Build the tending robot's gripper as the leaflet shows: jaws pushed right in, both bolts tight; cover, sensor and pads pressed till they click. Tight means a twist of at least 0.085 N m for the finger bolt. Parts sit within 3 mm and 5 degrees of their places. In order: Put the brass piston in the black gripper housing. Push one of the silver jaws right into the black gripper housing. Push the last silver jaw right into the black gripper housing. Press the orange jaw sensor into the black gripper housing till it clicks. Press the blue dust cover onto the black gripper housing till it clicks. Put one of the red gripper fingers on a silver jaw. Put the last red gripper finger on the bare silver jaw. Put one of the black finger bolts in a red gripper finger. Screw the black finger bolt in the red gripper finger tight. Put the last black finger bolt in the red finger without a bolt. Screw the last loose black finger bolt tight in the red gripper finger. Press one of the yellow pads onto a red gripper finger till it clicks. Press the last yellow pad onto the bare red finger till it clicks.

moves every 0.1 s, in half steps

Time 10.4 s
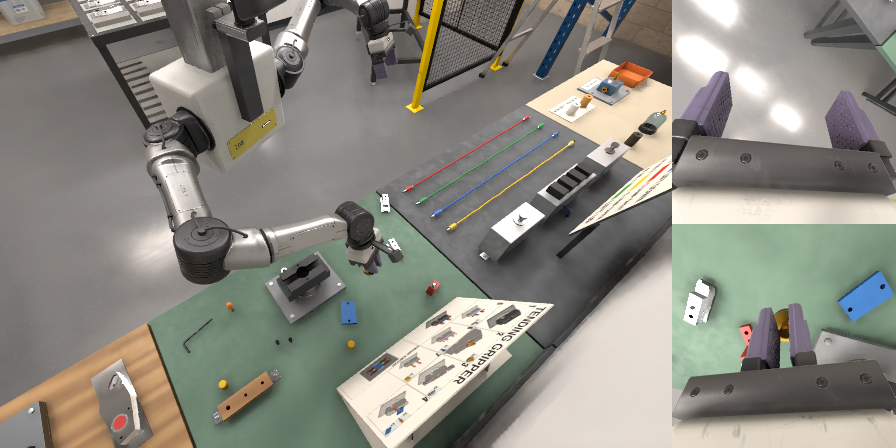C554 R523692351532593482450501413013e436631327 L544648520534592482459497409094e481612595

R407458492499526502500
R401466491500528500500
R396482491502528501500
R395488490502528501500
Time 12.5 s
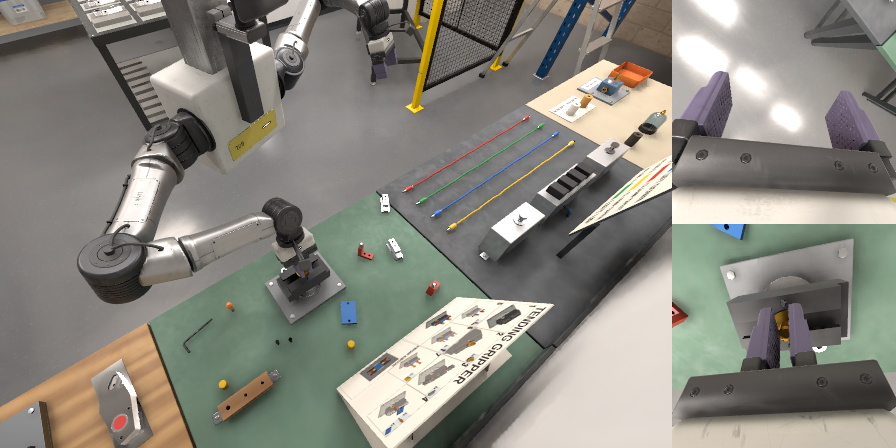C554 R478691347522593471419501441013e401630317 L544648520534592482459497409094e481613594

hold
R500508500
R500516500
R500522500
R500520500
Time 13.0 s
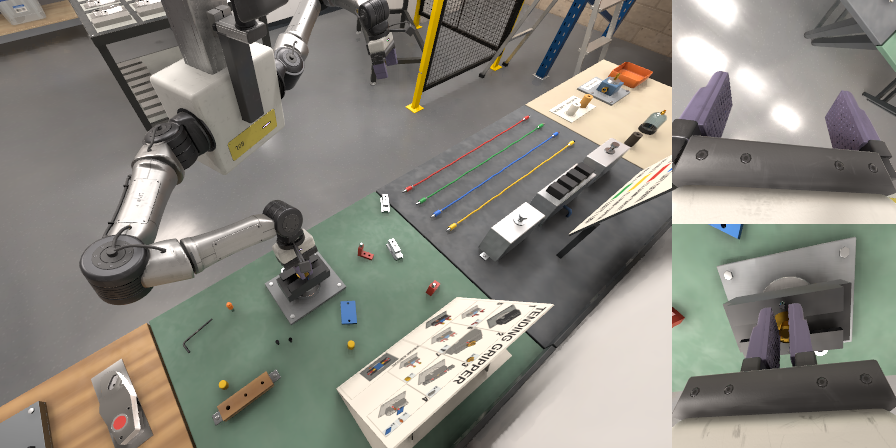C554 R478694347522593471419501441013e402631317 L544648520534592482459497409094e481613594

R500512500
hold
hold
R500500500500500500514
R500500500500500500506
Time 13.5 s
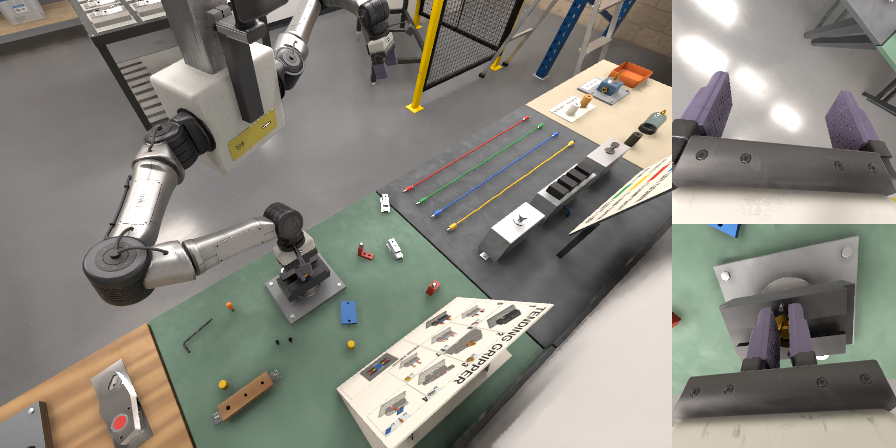C554 R478695347522593471419501441013e402632317 L544648520534592482459497409094e481613594

hold
hold
hold
hold
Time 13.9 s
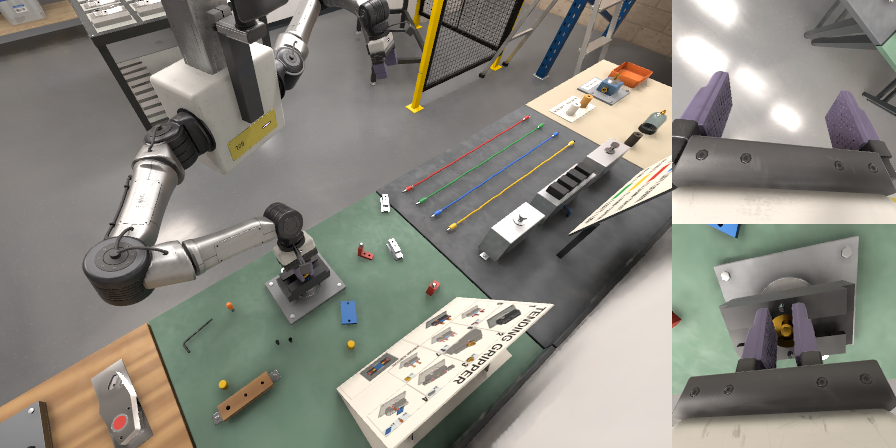C554 R478695347522593471419501441019e402632317 L544648520534592482459497409094e481613594

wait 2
R514474507500502500500e518476505
R532452517500504500500e538464509
R563458531500506500500
R585486545500510500521
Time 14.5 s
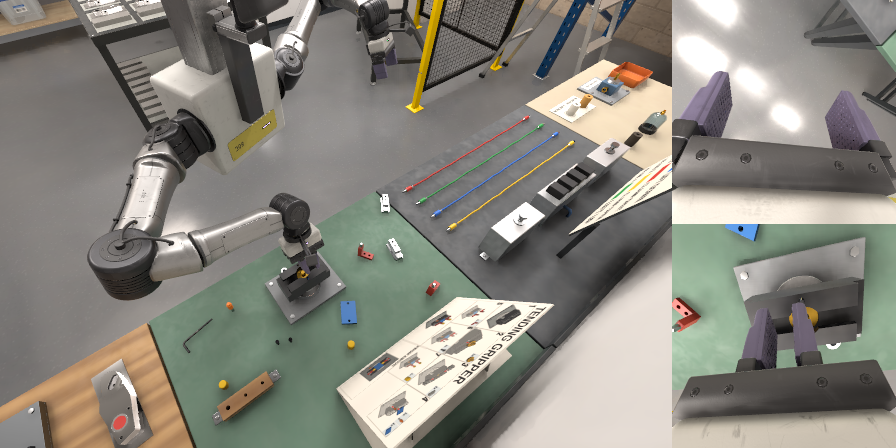C554 R483689349522593470418501442019e409627318 L544648520534592482459497409094e481613594

R598504554500510500500
R600508555498510499500
R597510551498510499500e614502546
R597510551500510500500e608502552
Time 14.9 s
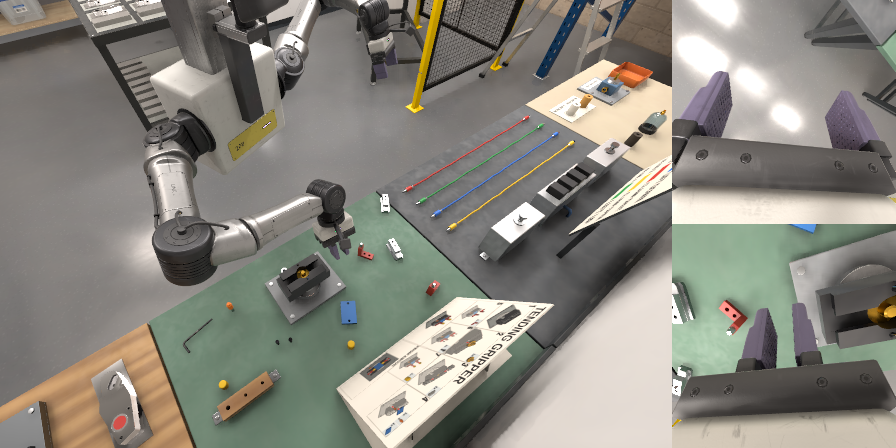C554 R502690360519593468414500448019e434628326 L544648520534592482459497409094e481613594

R599508552500510500500
R598510554500510500500
R597512553498510499500
R596516550499508497500
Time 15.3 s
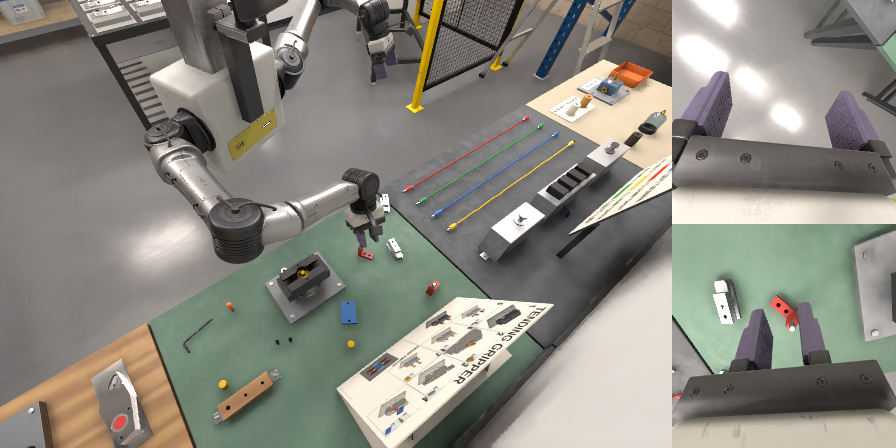C554 R525692372516593467410499456032e454630340 L544648520534592482459497409094e481612594

R594528549499508497500
R587542545498508499500
R566560534500508500500
R543568522501506498500
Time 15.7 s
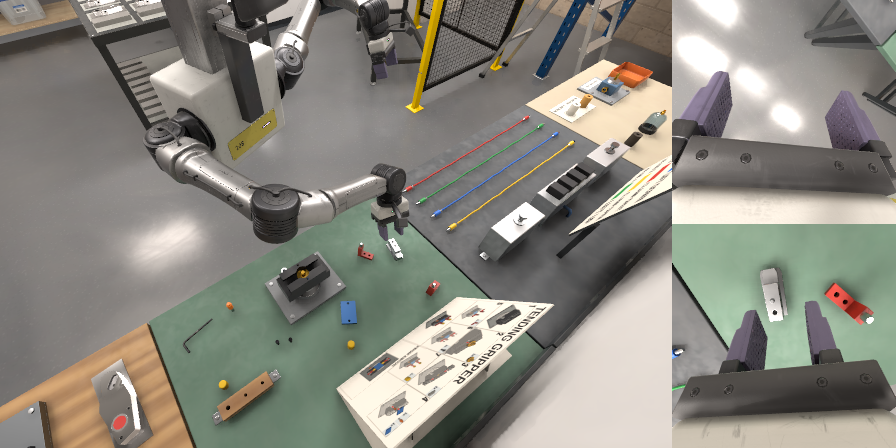C554 R542700382514593465408500461040e468638355 L544648520534592482459497409094e481612594

R519550508
hold
hold
hold
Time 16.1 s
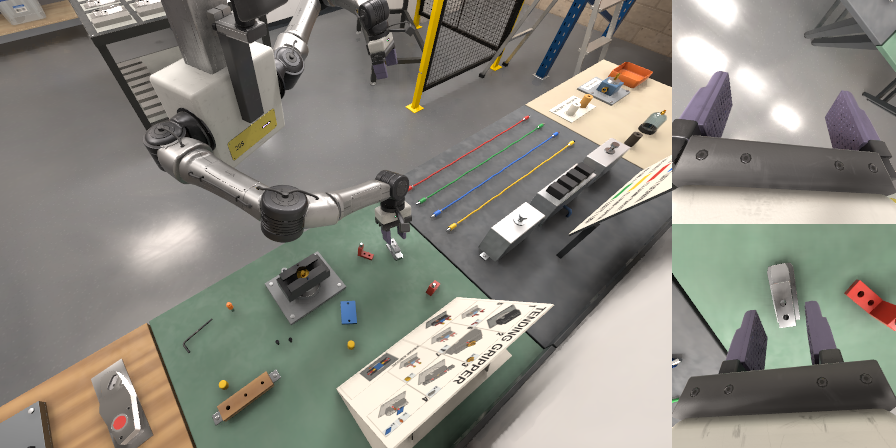C554 R544706383514593465407500463040e470642358 L544648520534592482459497409094e481613594

hold
hold
R501518498
R501536498
R500544500
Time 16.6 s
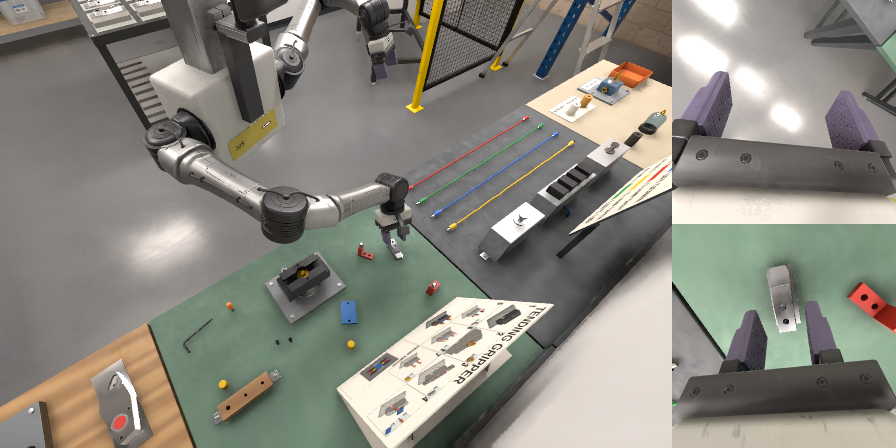C554 R544710383514593465407500462040e470644358 L544648520534592482459497409094e481613594

R500538500
R500522500
R500508500
hold
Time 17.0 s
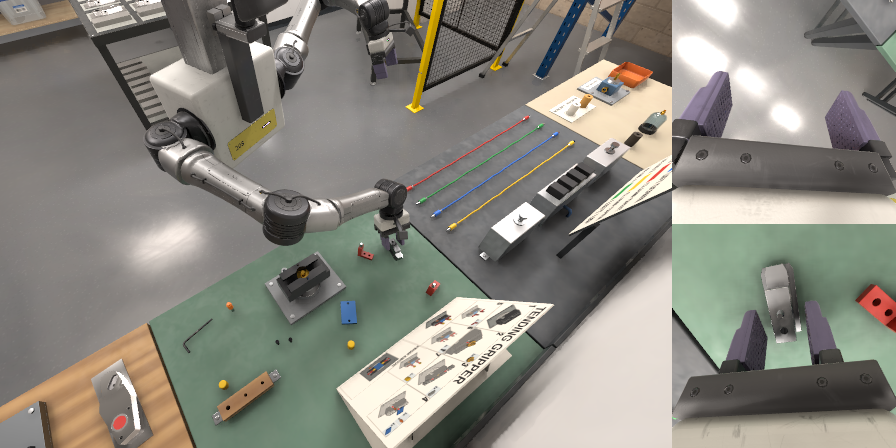C554 R544715383515593465407501462040e471647359 L544648520534592482459497409094e481612594

R500500500500500500460
hold
hold
hold
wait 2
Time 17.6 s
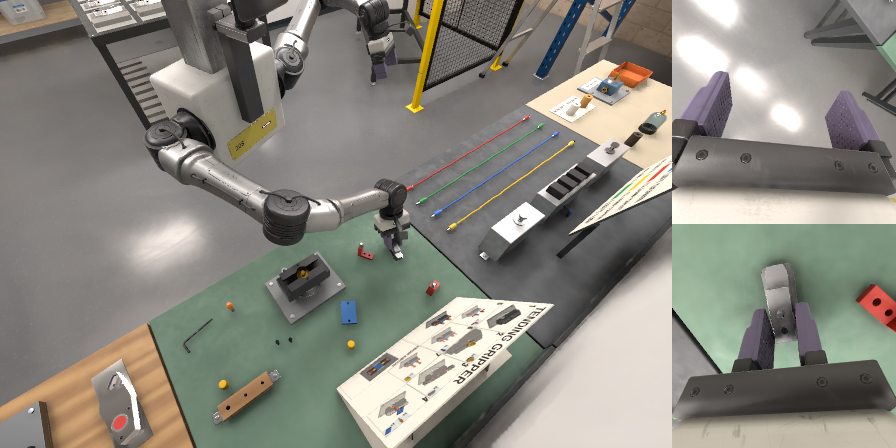C554 R544715383515593465407501462020e471647359 L544648520534592482459497409094e481613594

hold
hold
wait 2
R489466494500490500500e490468481
R475432487500478500500
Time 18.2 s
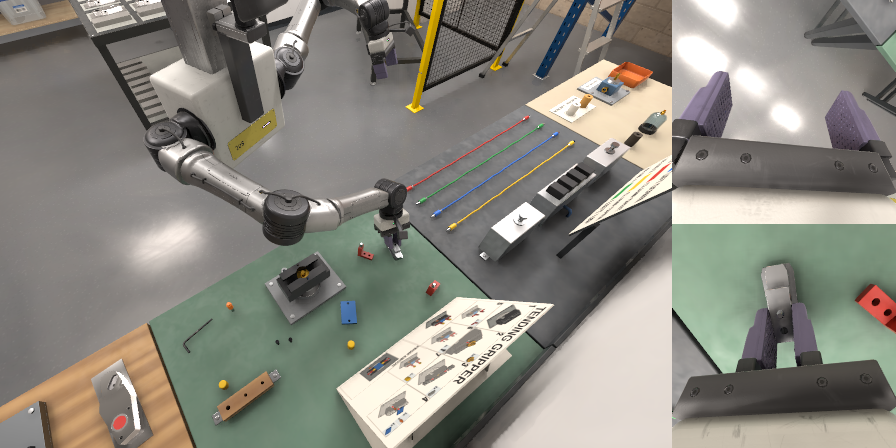C554 R543713383515593466408500460019e470646358 L544648520534592482459497409094e481613594

R453418469498466499500
R432432458500458500500
R415448451500452500500
R409460450499450502500
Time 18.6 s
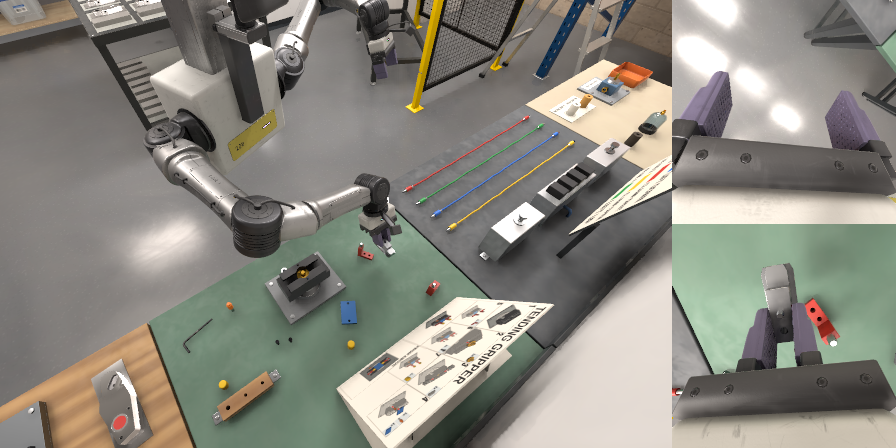C554 R533700377523593470420501440019e457634342 L544648520534592482459497409094e481613594

R408466447499448502500
R410468448500448500500e386470429
R408466447500448500500
R405468448500450500500
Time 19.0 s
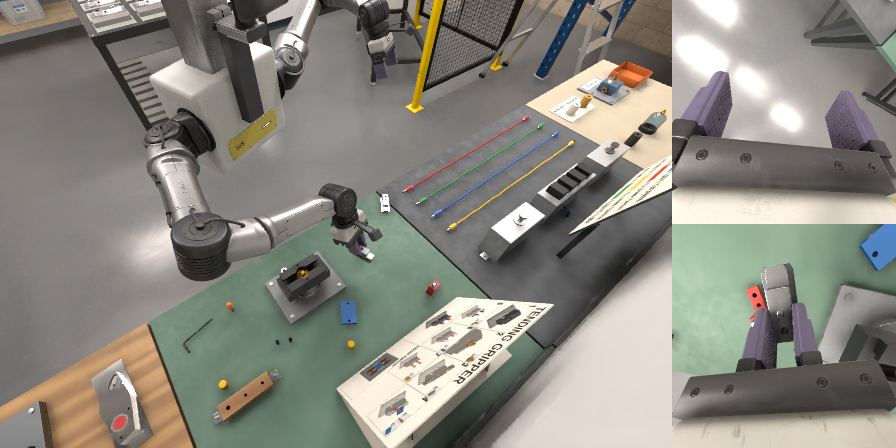C554 R513693365533593481450500413019e434629326 L544648520534592482459497409094e481613594

R405468448500450500500
R404468450500448500500
R405468448500448500500e358490473
R405468448500448500500
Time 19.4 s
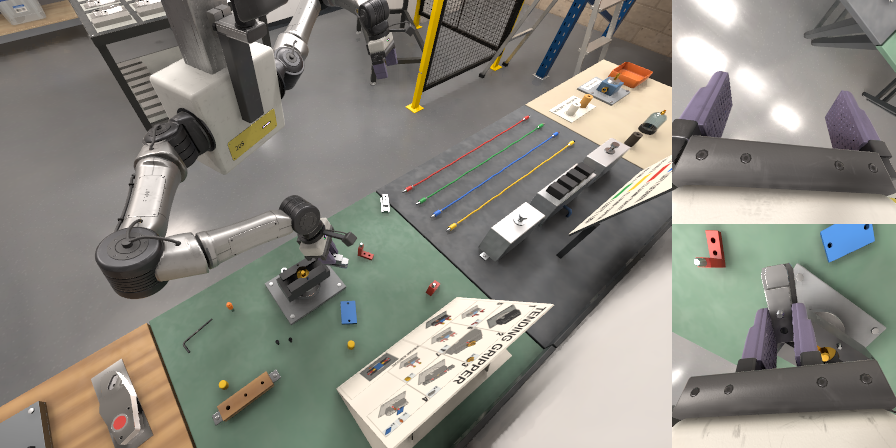C554 R493687354537593494484500401019e406627318 L544648520534592482459497409094e481613594

R405468448500448500500
R404470450500448500500
R404476450500448500500
R403486449500448500500
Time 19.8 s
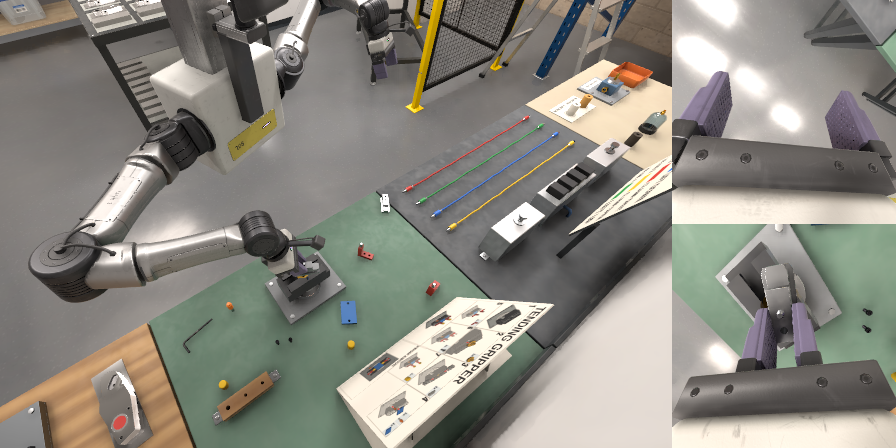C554 R477682345537593506516500401019e379630317 L544648520534592482459497409094e481613594

R403504447500448500500
R410526453500452500500
R434554466500458500500
R459570479500468500500
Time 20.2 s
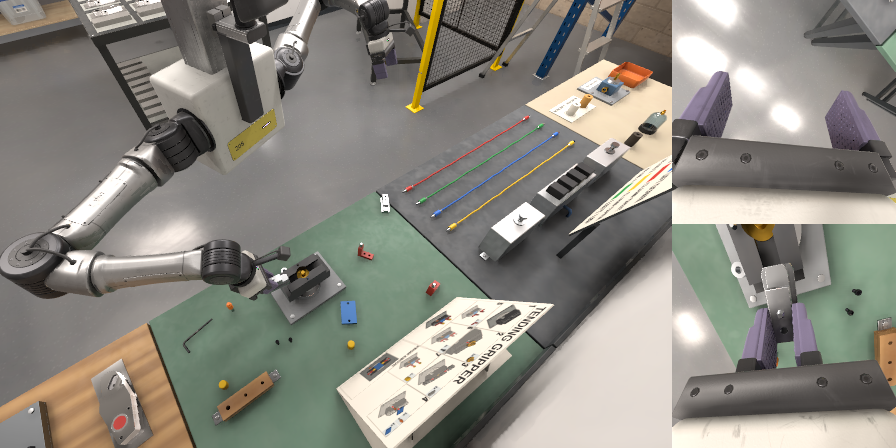C554 R457686334532593520552500415019e361636321 L544648520534592482459497409094e481613594

R482552491500482500500
hold
hold
hold
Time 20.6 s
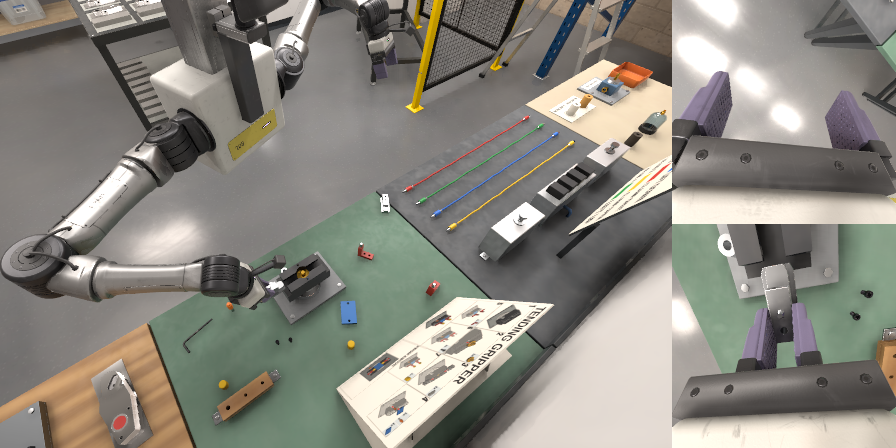C554 R455693333531593522559500419019e360638322 L544648520534592482459497409094e481613594

R500506500e502496501
R502512501e507494499
R504512502
R505508503
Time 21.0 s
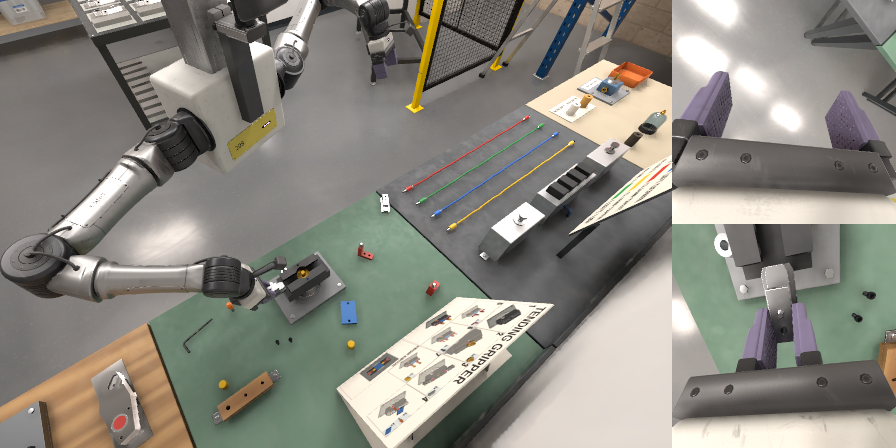C554 R455695333530593522559500419019e360637321 L544648520534592482459497409094e481612594

R508504506
R513500509
R525500517
R534500525
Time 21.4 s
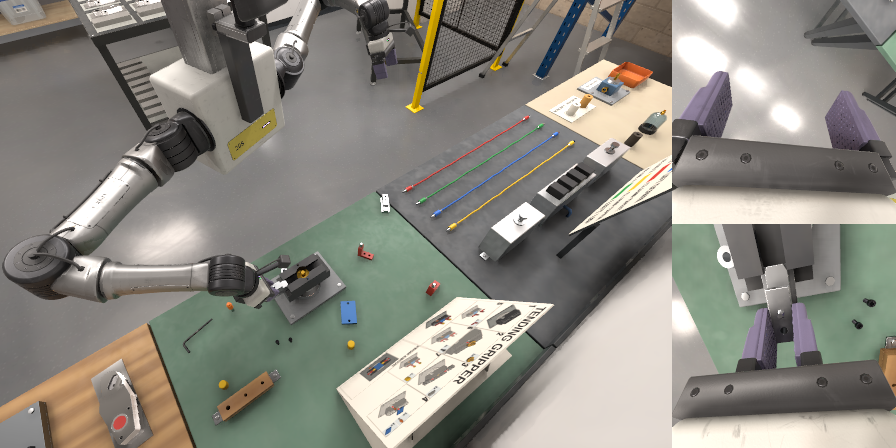C554 R458695335530593522559500419019e363637320 L544648520534592482459497409094e481612594

R540500528
R536500526
R528500519
R520500513
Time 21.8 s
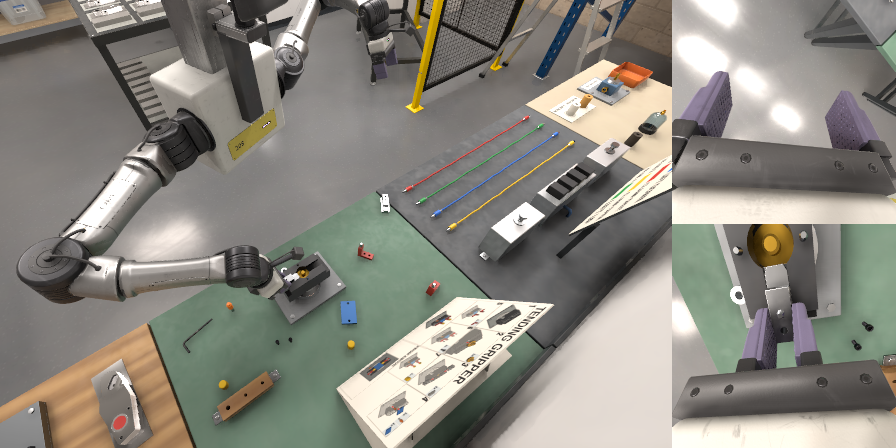C554 R465695340530593522559500419019e371636318 L544648520534592482459497409094e481612594

R510500507
R504500502
R502500501
hold
R502500501500498500515
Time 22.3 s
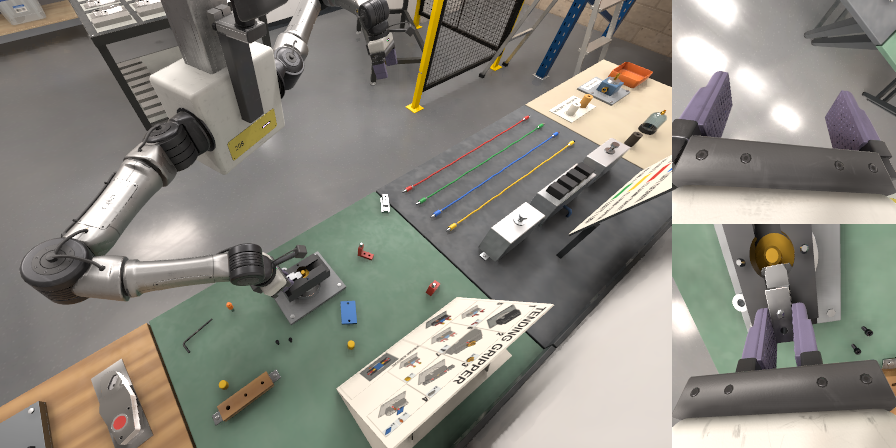C554 R466695341530593522559500419019e373635318 L544648520534592482459497409094e481612594

R502500501500498500507
R500500500
hold
hold
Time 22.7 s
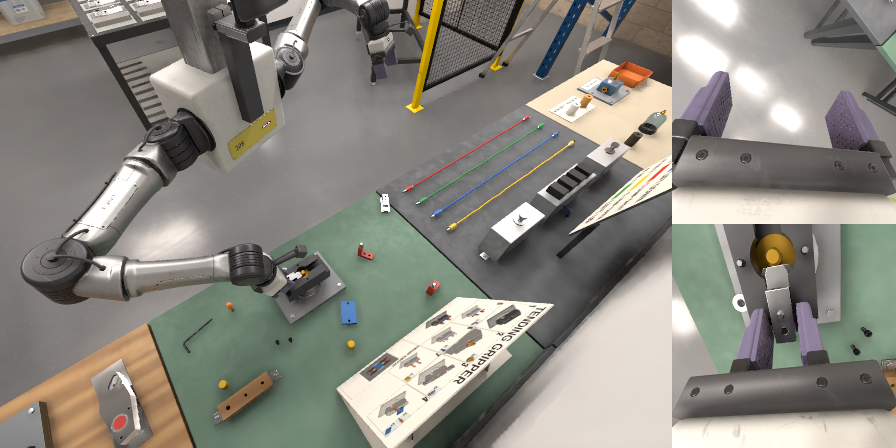C554 R466695341530593523559500419026e373635318 L544648520534592482459497409094e481612594

hold
hold
hold
R497470494500510500500 L499524459500516500460
R492444485498522499500 L497548415502530501460
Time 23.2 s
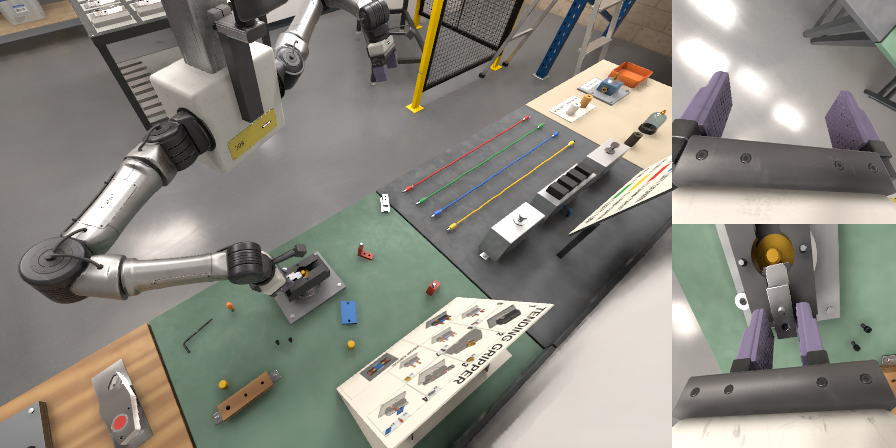C554 R465692341531593521556500417026e372635318 L544651515532593480453497412094e483613594

R484440462496542500500 L497562390502538501460
R473458443495556502508 L496560392502538501460
R464476436496566503500 L494560395502540501460
R463484433497568501500 L496560396502540501500
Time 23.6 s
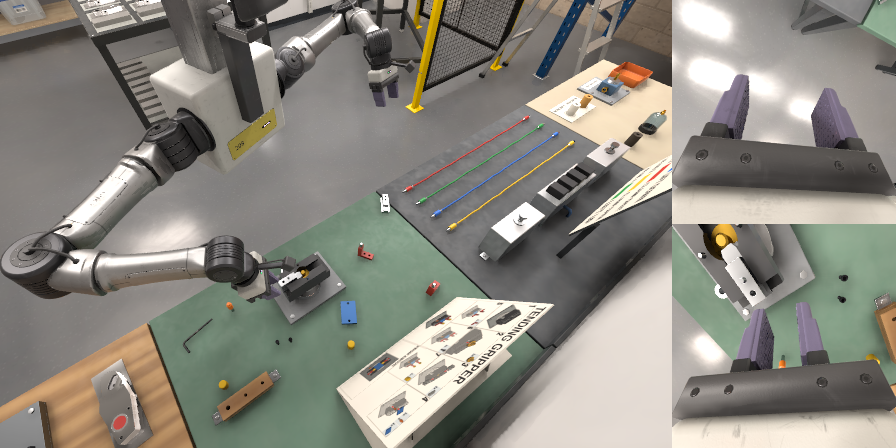C554 R460684329535593505519498402026e363635321 L543664493525593474431498428058e509630585

R464484431496568503500 L497560394502538501500
R464486431496568503500 L498560393502538501500e591624399
R460486434495566504500 L495560393502538501500
R460488434495566504500 L496560396503540499500
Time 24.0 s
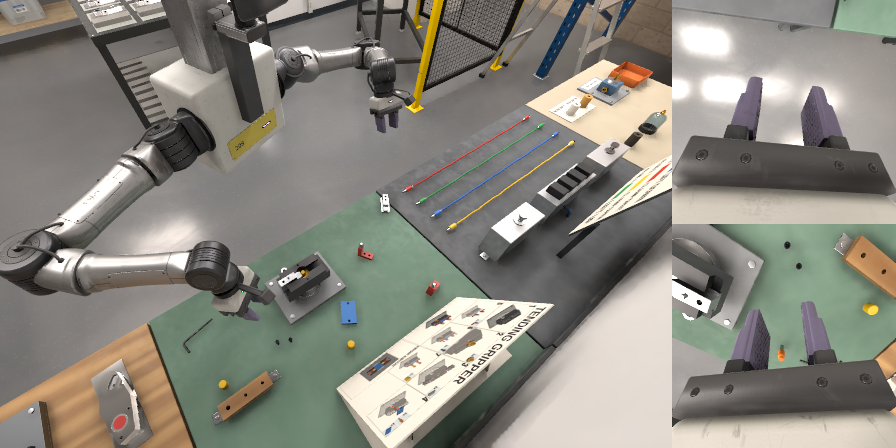C554 R452681315531594486472495404034e357636323 L543676472516594469414498449041e528656566

R460486434495566504500 L496560396503538499500
R460486434497568505500 L496560396501538498500
R459486436498568504500 L494560395501538498500
R463488442498562504500 L496560396502538501500
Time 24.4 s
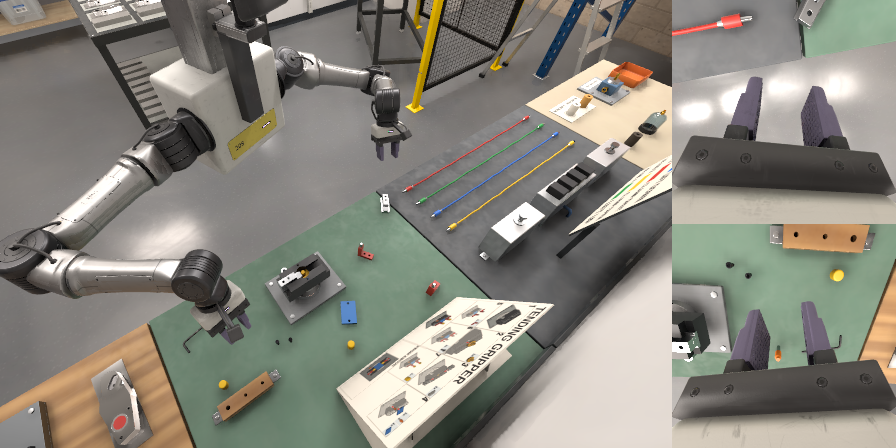C554 R444678302518594472431492428034e355636324 L542688450508594467403500475041e537671545

R475492462498540504500 L497562399502538501500
L497566406501538498500
L497572424501532498500
R501502503500500500500 L498570447501524498500
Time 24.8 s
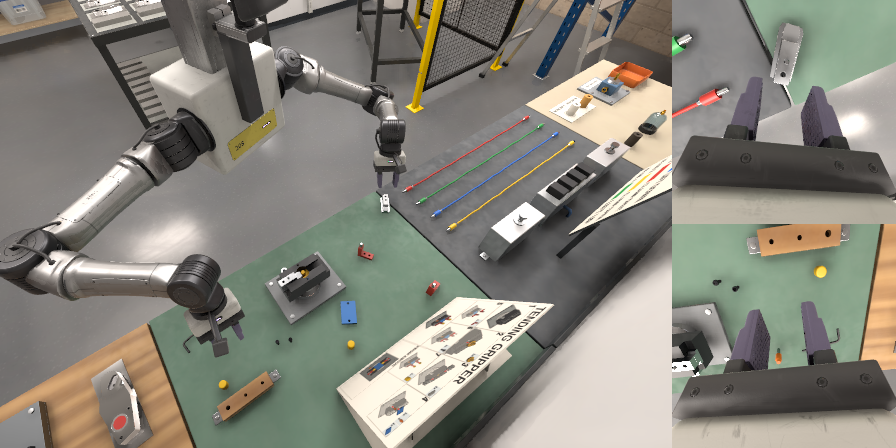C554 R442677298514594470423491437034e355636324 L542702432500595468400500499041e539681527

L498546474500514500500
L499518493
hold
R500500500
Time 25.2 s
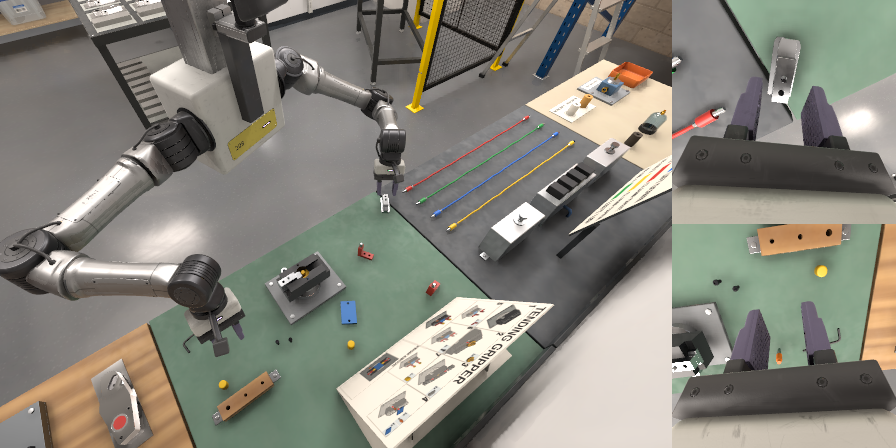C554 R442677299514594470423491437034e355636324 L542706430499595468400500504041e538683524

hold
hold
hold
R498500499
hold
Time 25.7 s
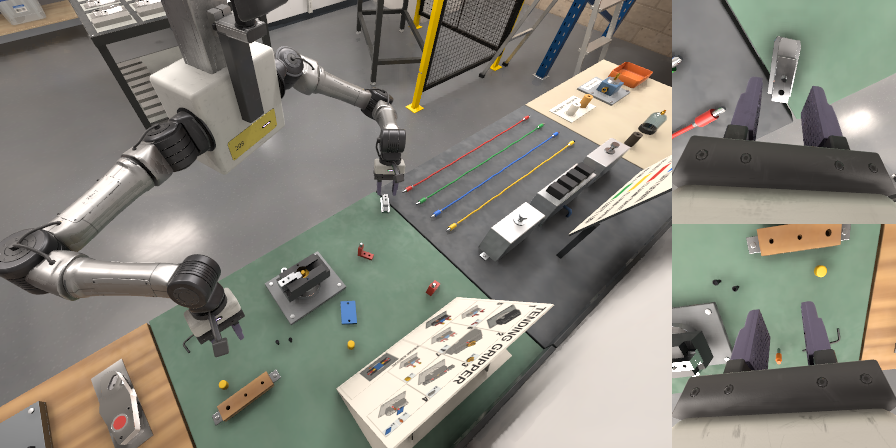C554 R442677298514594470423491437034e355636324 L542706430499595468400500503041e538683524

hold
hold
L502518501
L503534499
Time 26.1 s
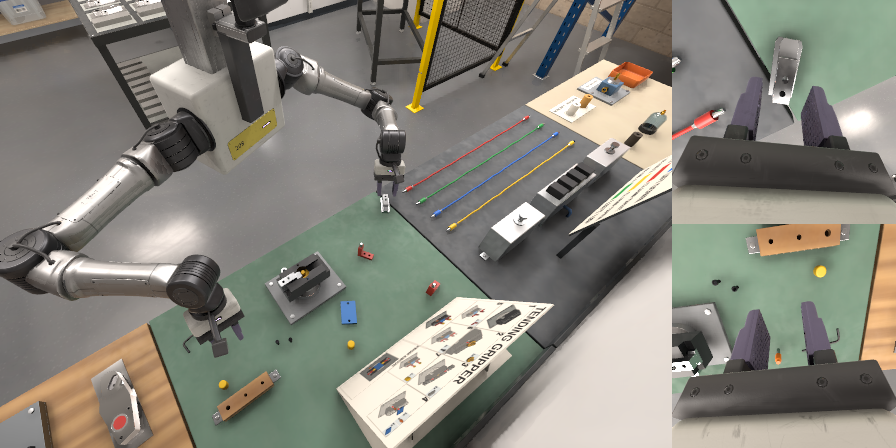C554 R442677298514594470423491437034e355636324 L542708430499595468400500503041e538683524

L500542500
L498534499
L500520500
hold
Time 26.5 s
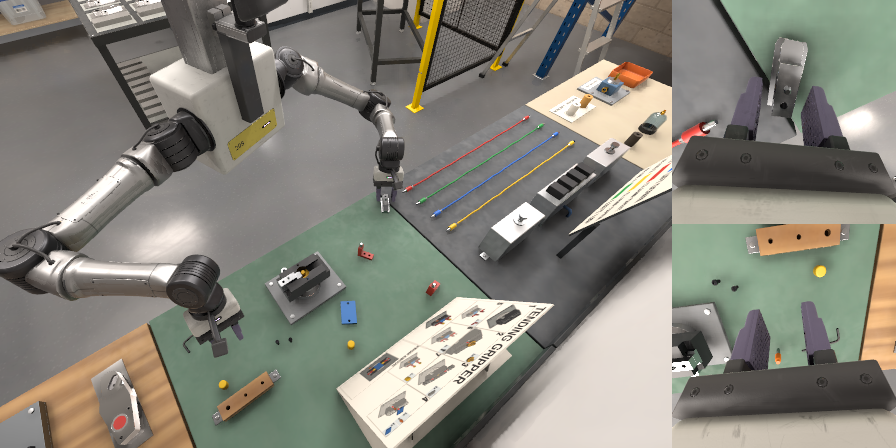C554 R442677298514594470423491437034e355636324 L542714430499595468400500503041e536686525

hold
L500500500500500500460
hold
hold
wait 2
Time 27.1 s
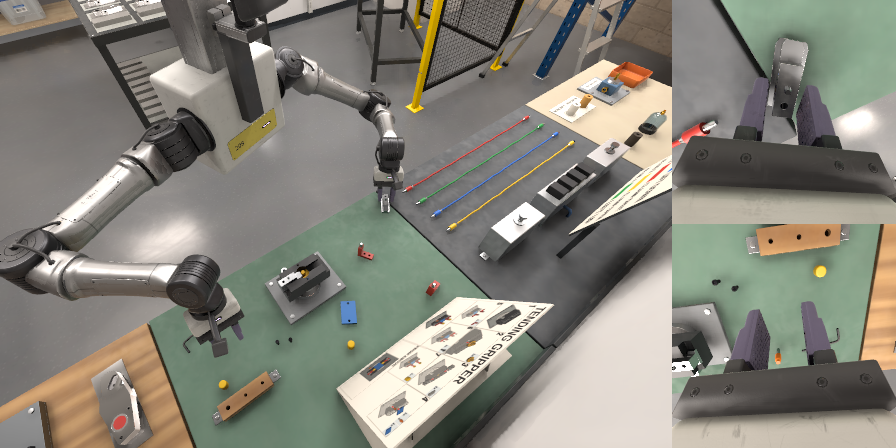C554 R442677298514594470423491437034e355636324 L542714430499595468400500503027e536686525

hold
hold
hold
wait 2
L489474483500508500500
